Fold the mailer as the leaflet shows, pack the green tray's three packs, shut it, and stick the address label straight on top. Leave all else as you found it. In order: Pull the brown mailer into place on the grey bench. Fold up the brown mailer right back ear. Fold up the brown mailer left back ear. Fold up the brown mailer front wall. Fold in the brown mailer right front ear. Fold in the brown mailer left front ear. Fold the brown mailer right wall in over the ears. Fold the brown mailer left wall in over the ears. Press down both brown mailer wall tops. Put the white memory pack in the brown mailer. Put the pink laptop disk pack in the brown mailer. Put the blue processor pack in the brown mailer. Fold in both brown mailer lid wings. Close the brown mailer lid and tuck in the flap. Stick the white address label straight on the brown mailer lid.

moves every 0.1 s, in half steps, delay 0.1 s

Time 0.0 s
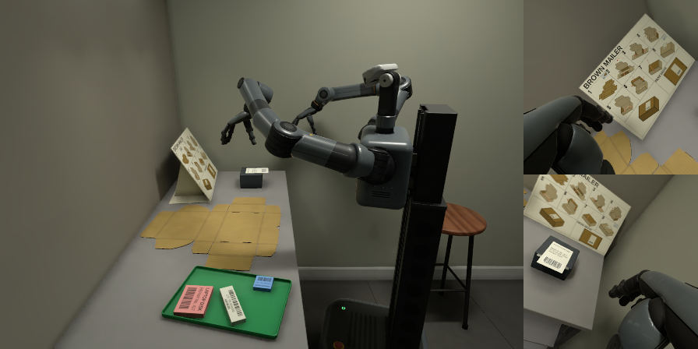C521 R551601672499600500405499531096t517487622i529606624m506607625r482607621e658545636 L475588578501600499595499469096t517513622i529394623m506393625r482393621e514563485

hold
R500498500 L500498500
R500490500e500490500 L500490500e500490500
R500480500e500480500 L500480500e500480500
R500472500e500470500 L500472498e500470500
R502464498e500464500 L502464498e500464500
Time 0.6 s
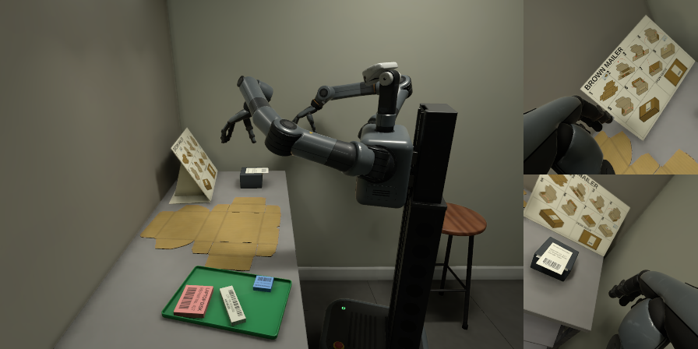C521 R551599672499600500405499531096t517487622i529606624m506607625r482607621e658543636 L475586578501600499595499469096t517513622i529394623m506393625r482393621e514561485

R500454498e500458500 L500454500e500458500
R500448500e500456500 L500448500e500454502
R500448500e500456498 L500448500e500454502
R500454500e500458498 L500454500e500456500
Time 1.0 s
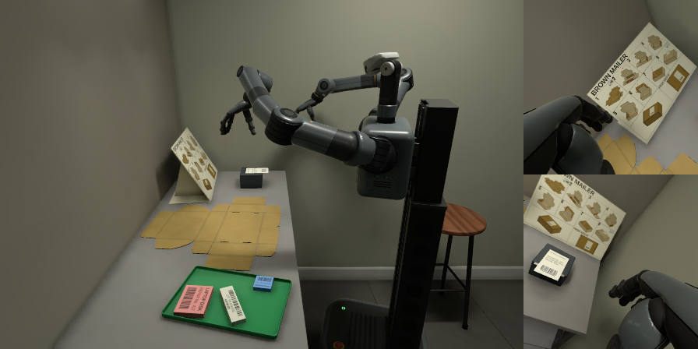C521 R551589672499600500405499531096t517487622i529606624m506607625r482607621e658534636 L475577578501600499595499469096t517513622i529394623m506393625r482393621e514552485

R500458500e500460500 L500458500e500458500
R500462500e500460500 L500462500e500460498
R500460500e500460500 L500460500e500460500
R502460500e500460500 L500460500e500460500
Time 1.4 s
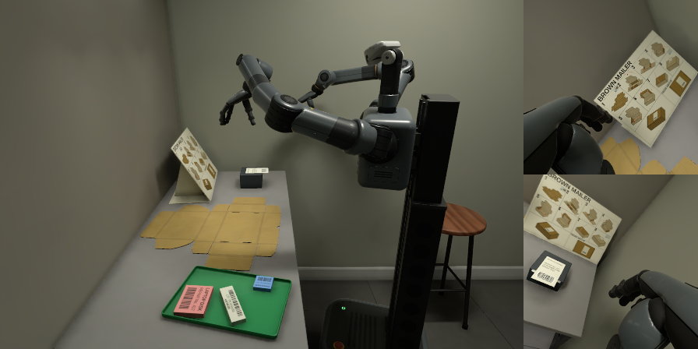C521 R551580672499600500405499531096t517487622i529606624m506607625r482607621e658525635 L475567578501600499595499469096t517513622i529394623m506393625r482393621e514543486

R500458500e500460500 L502458500e500460500
R500460500e500460500 L502460500e500460500
R500462500e500460500 L500462500e500460500
R500462500e500460500 L500462500e500462498
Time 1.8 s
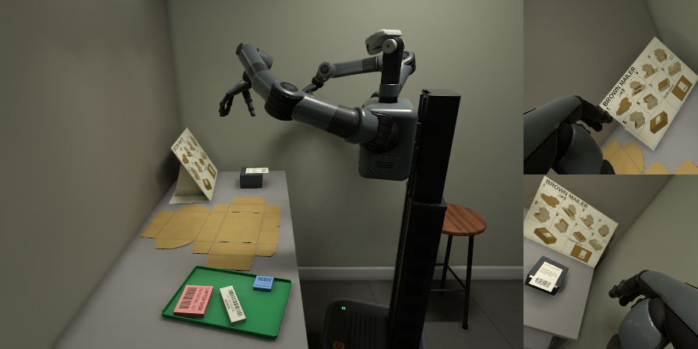C521 R551571672499600500405499531096t517487622i529606624m506607625r482607621e658517635 L476558578501600499595499469096t517513622i529394623m506393625r482393621e514534486

R500462500e500460500 L500462498e500462498
R500458498e500460500 L500458498e500460500
R502460498e500460500 L500460500e500460500
R500458500e500460500 L500458500e500458500
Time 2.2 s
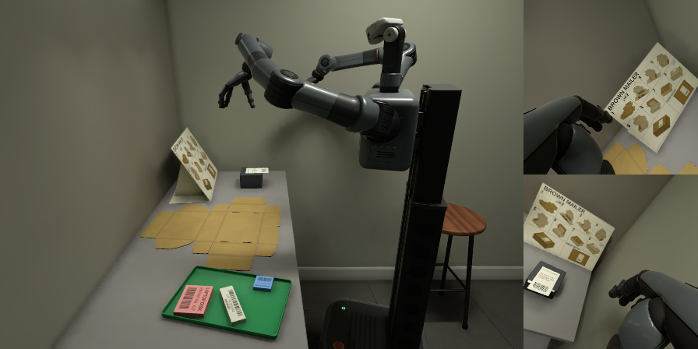C521 R551563672499600500405499531096t517487622i529606624m506607625r482607621e658508635 L475550578501600499595499469096t517513622i529394623m506393625r482393621e514525486

R500462500e500460500 L500462500e500460500
R500462500e500460500 L500460500e500460500
R500460500e500460500 L500462500e500460500
R500458500e500460500 L500460500e500460500
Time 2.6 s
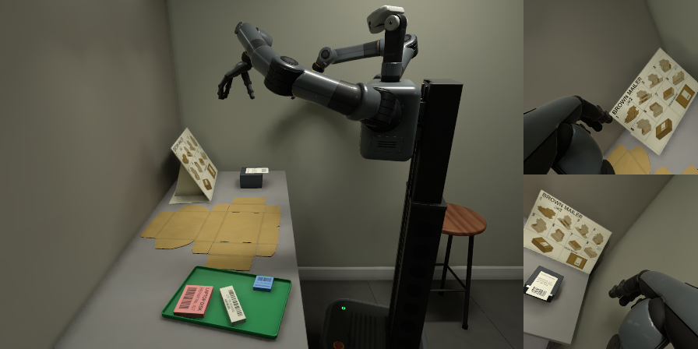C521 R551554672499600500405499531096t517487622i529606624m506607625r482607621e658499635 L475541578501600499595499469096t517513622i529394623m506393625r482393621e514517486

R500458500e500460500 L502458500e500460500
R500460500e500460500 L502460500e500460500
R502462500e500462500 L500462500e500462500
R502462500e500462500 L500462500e500462500
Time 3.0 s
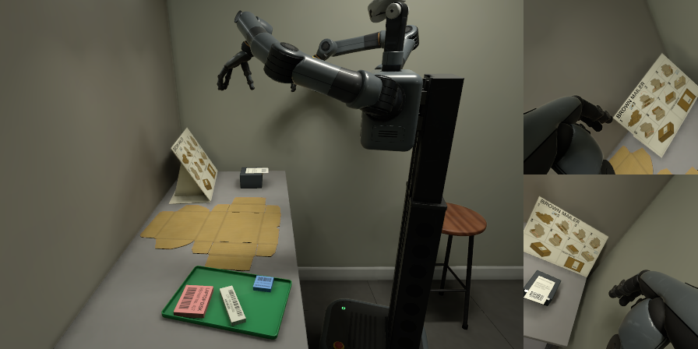C521 R551545672499600500405499531096t517487622i529606624m506607625r482607621e658491635 L476533578501600499595499469096t517513622i529394623m506393625r482393621e514508486

R500464500e500462502 L500464500e500462498
R500472498e498460502 L500472498e497466497
R500482498e500472502 L500482498e497476497
Re500488500 L500492500
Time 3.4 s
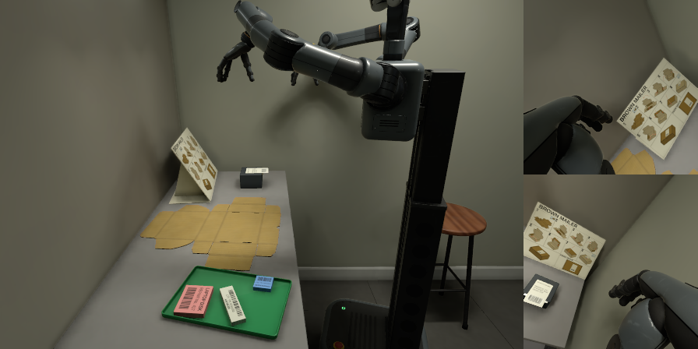C521 R551538672499600500405499531096t517487622i529606623m506607625r482607621e658482636 L476525578501600499595499469096t517513622i529394623m506393625r482393621e514500485

hold
hold
hold
hold
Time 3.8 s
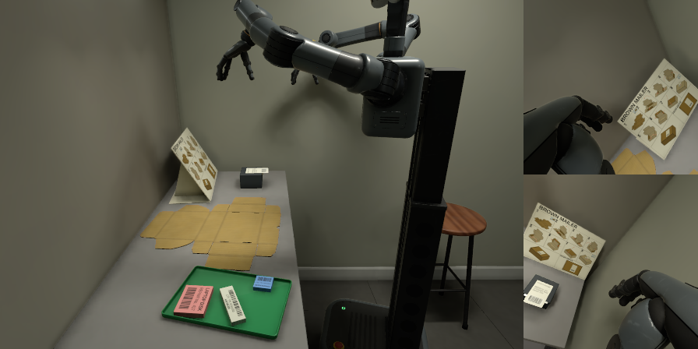C521 R551537672499600500405499531096t517487622i529606623m506607625r482607621e658481636 L475525578501600499595499469096t517513622i529394623m506393625r482393621e514499485

hold
B498500507
B495500521
R500498498 L499498496 B492500540
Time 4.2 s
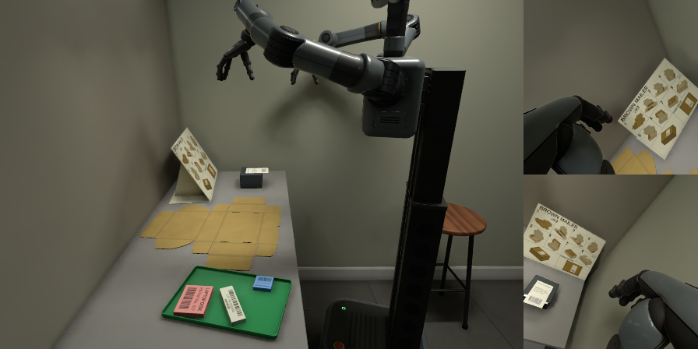C521 R550537671499600500405499530096t517487622i529606624m506607625r482607621e657481636 L475525577501600499595499470096t517513622i529394623m506393625r482393621e515499485

L500498492 B488499555
R498496492 B486499565
B484499569
B485499568
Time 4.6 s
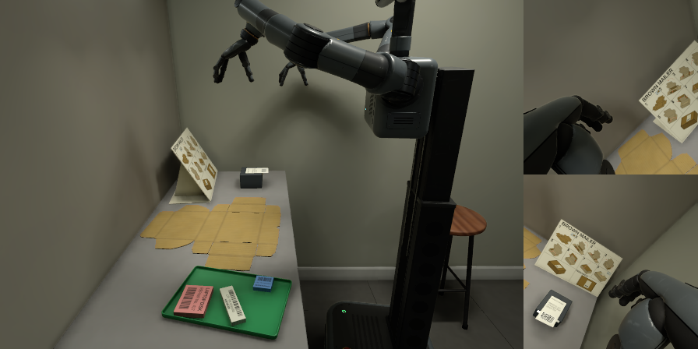C521 R534537656499600500401499514096t517487622i529606623m506607625r482607621e647481639 L476525550501600499599499486096t517513622i529394623m506393625r482393621e528499469

L502498502 B486499563
B488499551
L499500504 B491500536
B495500519
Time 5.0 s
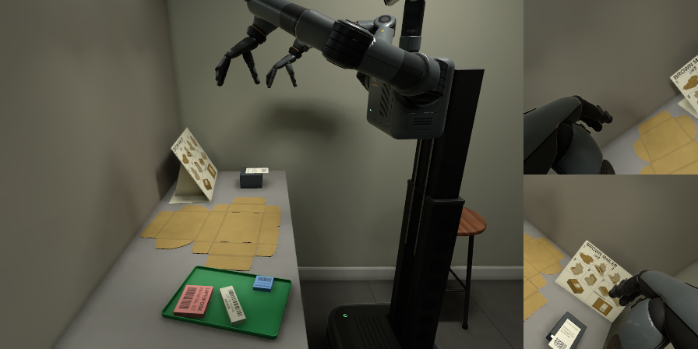C521 R520537638499600500400499497096t517487622i529606623m506607625r482607621e633481641 L482524523501600500600499504096t517513622i529394623m506393625r482393621e548499451

L497500505
R499502506 L497502507
hold
L500500502
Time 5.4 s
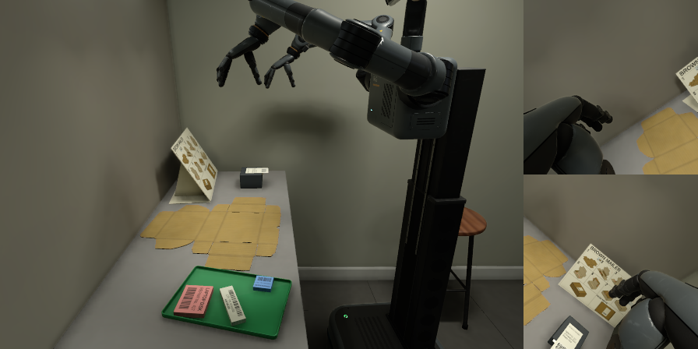C521 R519537636499600500400499495096t517487622i529606623m506607625r482607621e631481641 L482525521501600500600499506096t517513622i529394623m506393625r482393621e552499448

hold
hold
hold
hold
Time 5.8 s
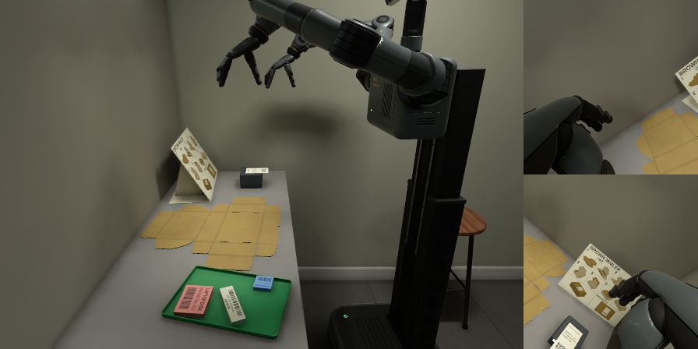C521 R519537636499600500400499495096t517487622i529606623m506607625r482607621e631481641 L482524521501600500600499506096t517513622i529394623m506393625r482393621e552499449

hold
R500500500
Lt499489502i501493497m500486496r499486494
Lt498482503i501494498
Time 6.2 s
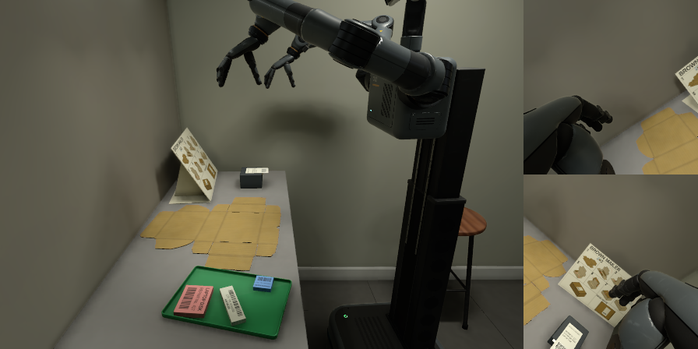C521 R519537636499600500400499495096t517487622i529606623m506607625r482607621e631481641 L482525521501600499600499506096t517512622i529394623m506393625r482393621e552499449

Lt498466503i501494497m500486495r499486494
R500500500 Lt499466500i501494497m500486494r499487492
Lt502465496i501494497m500486494r499487492
Lt505466491i501493496m500487493r499488491
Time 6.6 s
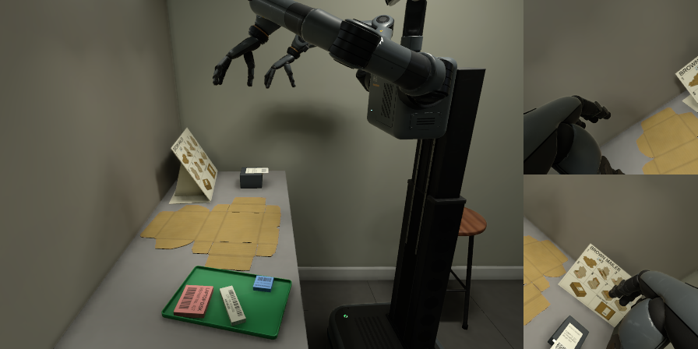C521 R519537636499600500400499495096t517487622i529606623m506607625r482607621e631481641 L482524521501600500600499506081t515477625i530386620m506373618r480374612e552499449

Lt506470489i501494496m500489493r499488490
Lt506472487i501494496m500491494r499489490
Lt506476485i501492495m500493496
Li501491493m500495497r500496496
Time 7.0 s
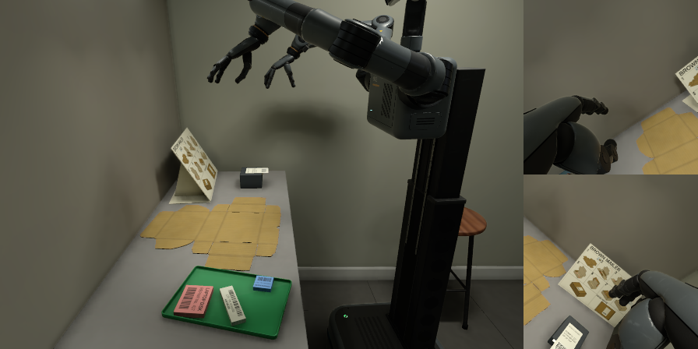C521 R519537636499600500400499495096t517487622i529606623m506607625r482607621e631481641 L482524521501600500600499506056t521441613i531378615m506359610r478358600e552499449

Li501492494m500496498
Li501493494m500496497r500499499
Li501491492m500496497
L500502502i501492493m500496497
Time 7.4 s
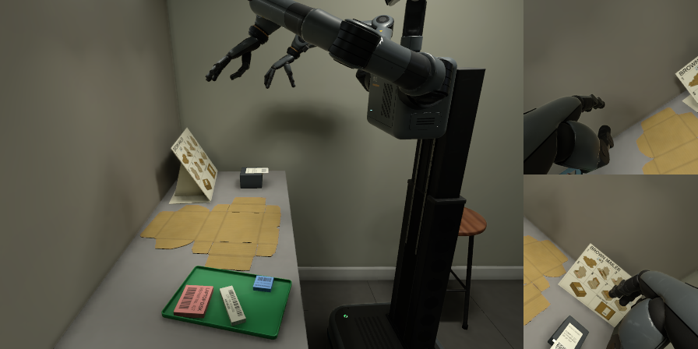C521 R519537636499600500400499495096t517487622i529606623m506607625r482607621e631481641 L482524521501600500600499506051t525429604i532368608m506353607r478356597e552499449

L502508508506500499500i501492492m500497497
L507520521513502495500i501494493m500497497
L512532534524504489500m500497497e495522495
L517542551535504484500i501496495m500498499e494528493
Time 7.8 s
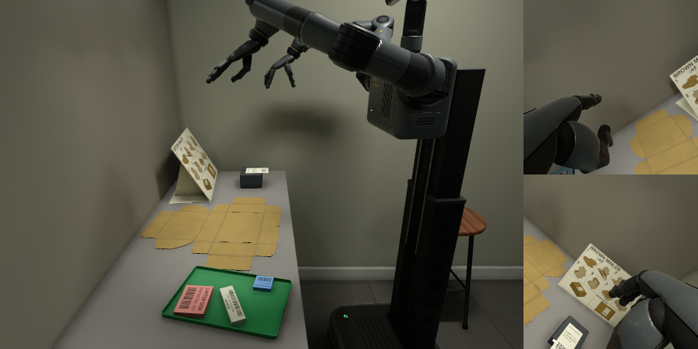C521 R519537636499600500400499495096t517487622i529606623m506607625r482607621e631481641 L483527524503600506600496505057t525428603i533360600m506349603r478356597e551501448

L524550564545502480500m500499499e492542492
L533552577555498472500i501496495e492554490
L541546583566494465500i501496495e495558487
L545536586575488457500i501496495e499566484
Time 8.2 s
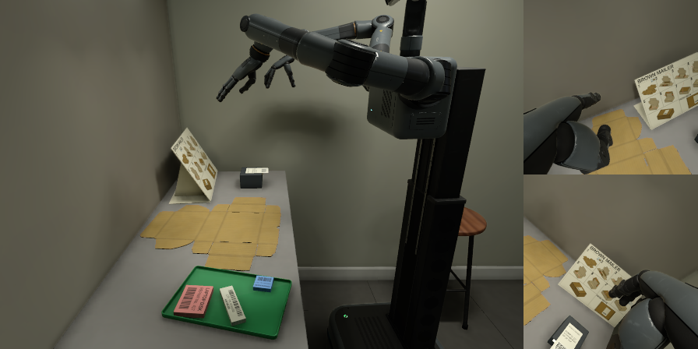C521 R519537636499600500400499495096t517487622i529606623m506607625r482607621e631481641 L490537540521589540597477500059t525428603i533358597m506348602r478356597e550509447

L545522582584480445500e504578479
L535502574590472435500i500500499e506588482
L519488557594464424500e514596481
L497480533596456414500i500502502e520594481
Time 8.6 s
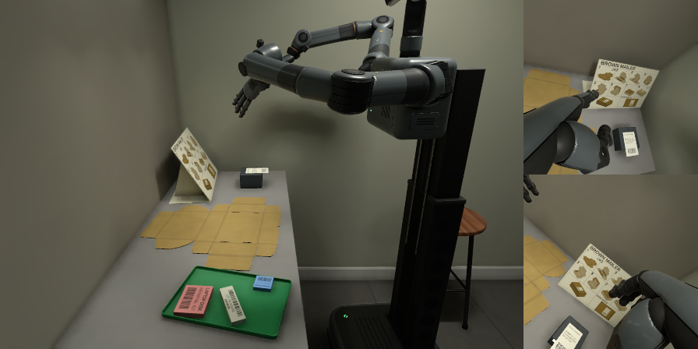C521 R519537636499600500400499495096t517487622i529606623m506607625r482607621e631481641 L499539559537536586580441490060t525428603i534355594m506348601r478356597e550525443

L468482505597446401500i500502502e532600479
L438500471596440389500e541604481
L416530436594434379500e551604481
L402578407591430372500e560602483
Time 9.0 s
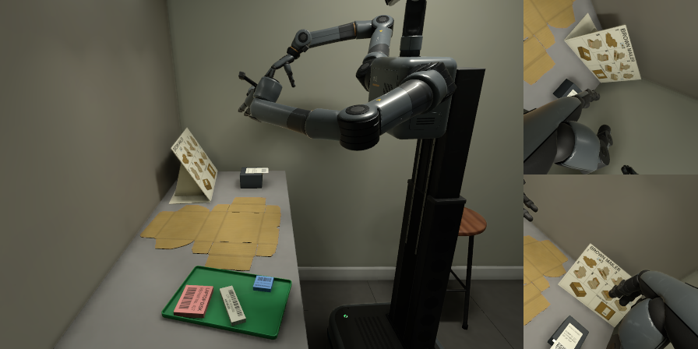C521 R519537636499600500400499495096t517487622i529606623m506607625r482607621e631481641 L489534558492456589530414460059t525428603i533358596m506348601r478356597e556545439

L405630386586426369500e569596487
L427688371580424362500
L462718371575422367500
L483694385563424386500e568578510
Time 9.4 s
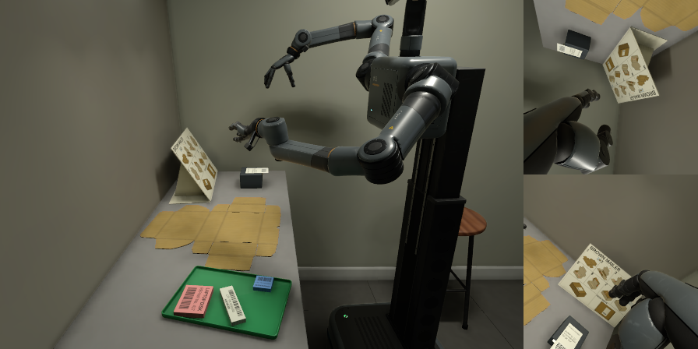C521 R519537636499600500400499495096t517487622i529606623m506607625r482607621e631481641 L468566532411469532489445417059t525428603i533358596m506348601r478356597e570564436

L498656404553428405500e550564522
L509636420552430409500e537552531
L519622437556428410500e527544539
L532612452560428411500e519538541
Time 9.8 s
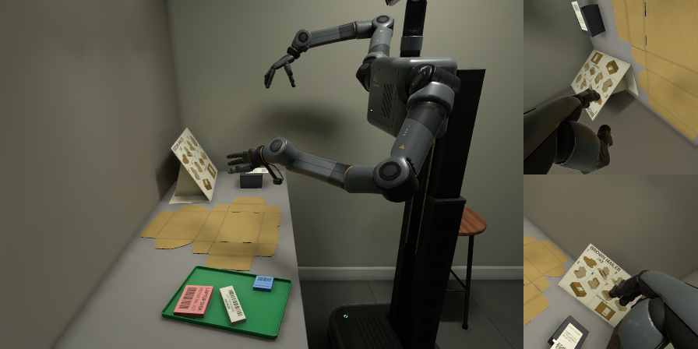C521 R519537636499600500400499495096t517487622i529606623m506607625r482607621e631481641 L468601511409537483512484402059t525428603i533358596m506348601r478356597e582578440

L548600469556432418500e517534539
L559590481549436424500e516530537
L564574494542444431500e514526534
L564560502536452439500
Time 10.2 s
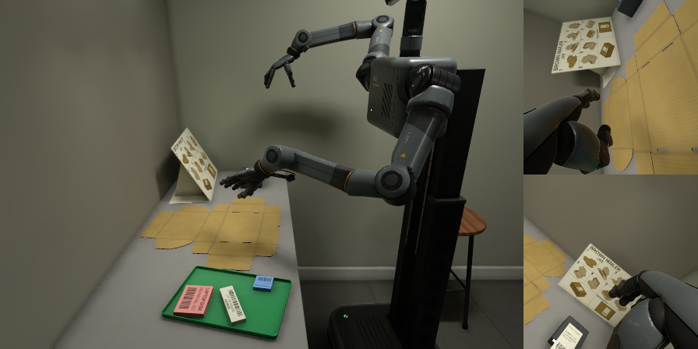C521 R519537636499600500400499495096t517487622i529606623m506607625r482607621e631481641 L480623505459588474555501416059t525428603i533358596m506348601r478356597e586586448

L561548505527460447500
L551536507521466456500
L542526507517474466500
L530516508511482475500
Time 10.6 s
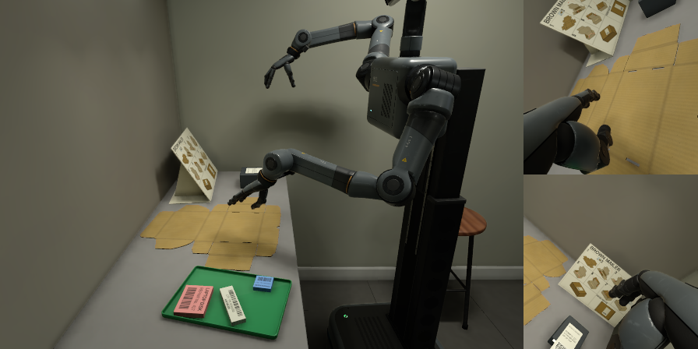C521 R519537636499600500400499495096t517487622i529606623m506607625r482607621e631481641 L494634506501599487575491435059t525428603i533358596m506348601r478356597e589590453

L517510504505490485500
L509504502503496493500
hold
hold
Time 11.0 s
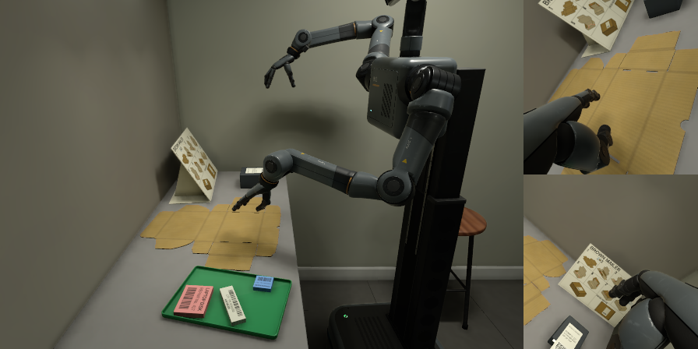C521 R519537636499600500400499495096t517487622i529606623m506607625r482607621e631481641 L498635507511599492578486439059t525428603i533358596m506348601r478356597e589591455

R492516483487478495500 L500504500
R483536467473456489500 L498510500
R471556453469448488500 L497514503
R467570444470452492500 L497512505
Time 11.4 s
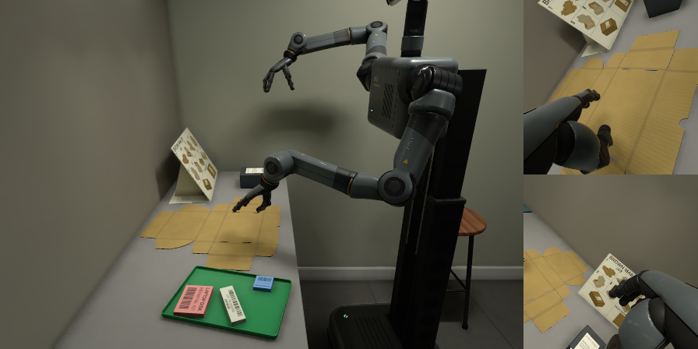C521 R517542631505599488403502474096t517487622i529606623m506607625r482607621e626486647 L498636507511599492578486439059t525428603i533358596m506348601r478356597e590591455

R467578434471456496500 L500512500
R471576431472460502500 L502512498
R472574430475466508500 L502512498
R475574434476472513500 L500510500
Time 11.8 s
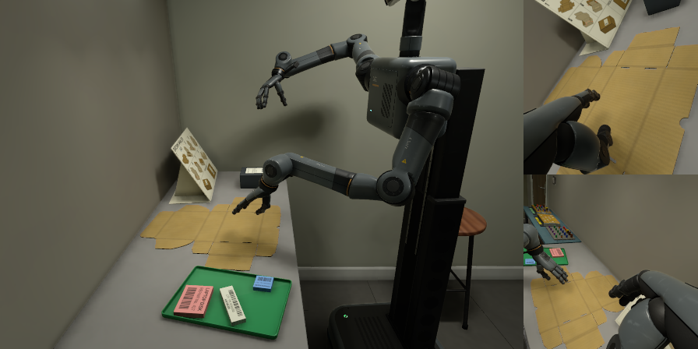C521 R510558616514594470417495445096t517487622i529606623m506607625r482607621e610498655 L498639508511599492578486439059t525428603i533358596m506348601r478356597e590591456

R474572438477480517500 L500510502
R474572438478488519500 L500512502
R476570438480494523500 L500512500
R478570435483500526500 L500510500
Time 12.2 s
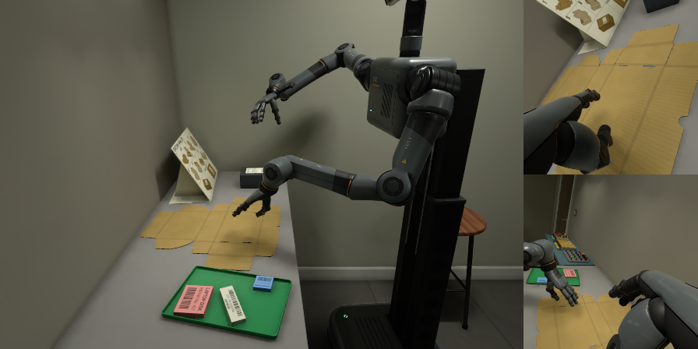C521 R504574602507590456427475437096t517487622i529606623m506607625r482607621e598507658 L498642508511599491578486439059t525428603i533358596m506348601r478356597e590592456

R478572435487508525500 L500510500
R478576437489514525500 L500512500
R479578439495520522500 L500512500
R480582439500524518500 L500510502
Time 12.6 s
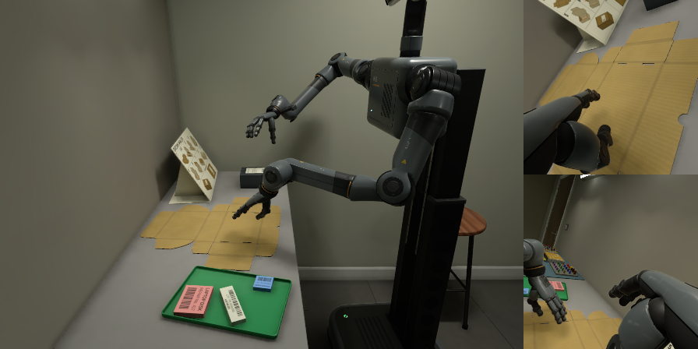C521 R498590588489585448429457444096t517487622i529606623m506607625r482607621e592518659 L498644508511599491578486439059t525428603i533358596m506348601r478356597e590592457

R485580440506524511500 L500510502
R486576446510524506500 L500510502
R483574450515526503500 L502508502
R479584451520532498500 L500510500
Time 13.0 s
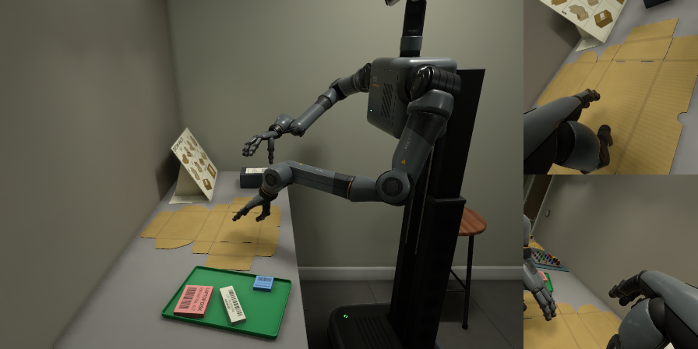C521 R495607576476586455423454455096t517487622i529606623m506607625r482607621e594546658 L498646508511599492578486439059t525428603i533358596m506348601r478356597e590592457

R474592446526536488500e521670391 L500512500
R471600443531538481500e492634379 L500512500
R471602443535538474500e465598377 L500512500
R472608445540538467500e440570376 L500512500
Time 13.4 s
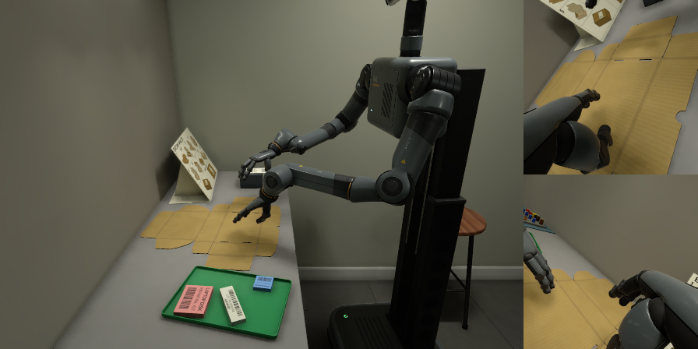C521 R491629565479595478409472468096t517487622i529606623m506607625r482607621e597581637 L498649509511599492578486439059t525428603i533358596m506348601r478356597e590592458

R471594451541538462500e420540378 L498510500
R473572461542538460500e406514381 L498512500
R480544474534530468500 L500508500
R490516490519516484500 L502504500
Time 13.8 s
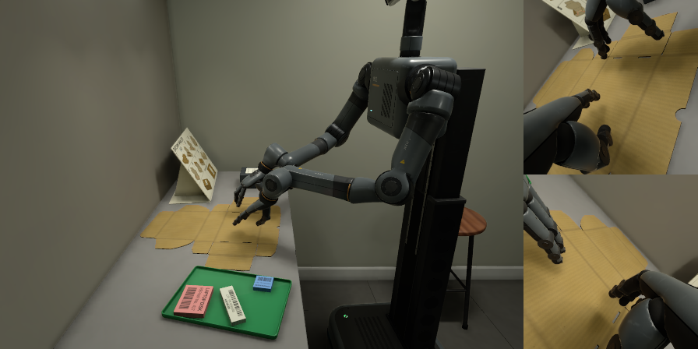C521 R487648556506599509401507490096t517487622i529606623m506607625r482607621e582591611 L497651509511599492578486439059t525428603i533358596m506348601r478356597e590592459

hold
hold
hold
R500500500
